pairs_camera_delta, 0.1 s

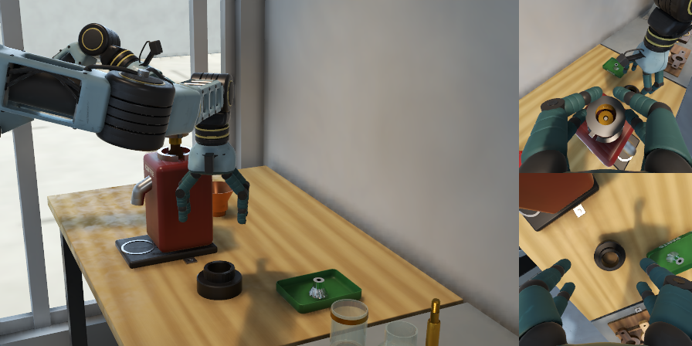R -83 70 1313, 0 94 33, 100 3 -6, 89, tips 18 -52 131, 19 53 131, -19 53 132, -19 -52 131. L -161 -113 1421, 72 68 -15, -44 29 -85, 12, tips 18 17 129, 19 -12 127, -19 -32 131, -19 34 131. Base. Camera 642, 1 -95 -33

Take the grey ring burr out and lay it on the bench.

R: position x=-7 y=-41 z=+2 rotation rx=-0.2 ry=+28.3 rz=+9.8 grip=-1 thumb thumb_x=+0 thumb_y=+0 thumb_z=+0 index index_x=+0 index_y=+1 index_z=+0 | L: position x=-9 y=-22 z=+4 rotation rx=+0.0 ry=-1.9 rz=-0.6 grip=+3 thumb thumb_x=+0 thumb_y=-3 thumb_z=-2 index index_x=+0 index_y=+3 index_z=-2 middle middle_x=+0 middle_y=+25 middle_z=-7 ring ring_x=+0 ring_y=-25 ring_z=-7 | base forward=+0 left=+0 turn_left=+0.0
